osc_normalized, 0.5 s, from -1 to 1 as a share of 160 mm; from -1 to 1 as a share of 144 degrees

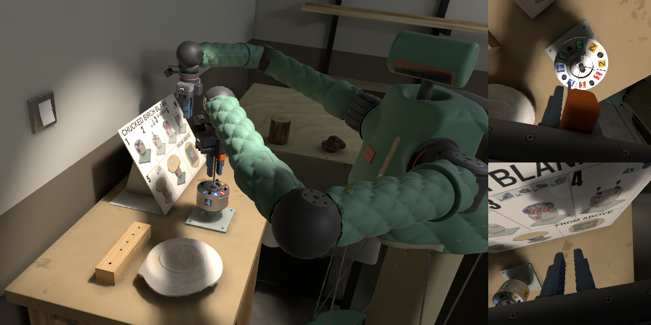R 707 -358 240, 0 0 -100, -43 -90 0, 14. L 652 -31 188, 0 0 -100, -95 -32 0, 19. Camera 823 977 739, -22 -87 -45, -98 20 10

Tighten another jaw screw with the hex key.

[0.000, 0.000, 0.000, 0.000, 0.000, 0.000, 0.75, -0.174, -0.068, 0.001, -0.001, -0.002, 0.386, 1.00]
